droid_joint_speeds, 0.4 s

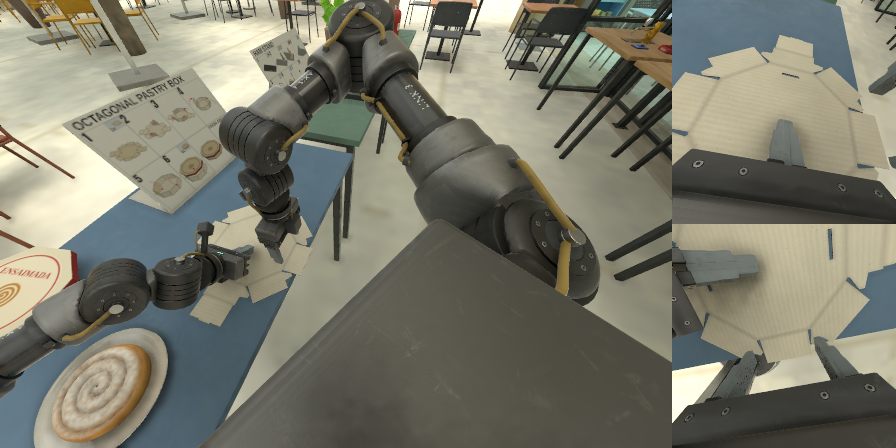R joints 107 25 -111 127 -70 4 -19, 417 -174 863, 0 0 -100, 48 -88 0, 81. L joints 70 16 -91 108 -35 -35 -87, 504 -99 817, 37 -68 -64, -88 -48 0, 0. Torso joints 645. Base. Camera 105 -52 1335, 46 -42 -78, -68 -73 0

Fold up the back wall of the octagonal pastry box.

[-0.01, -0.04, 0.01, -0.12, -0.01, 0.04, -0.08, 0.15, 0.00, 0.00, 0.00, 0.00, 0.00, 0.00, 0.00, 1.00, 0.000, 0.000, 0.000, 0.000]
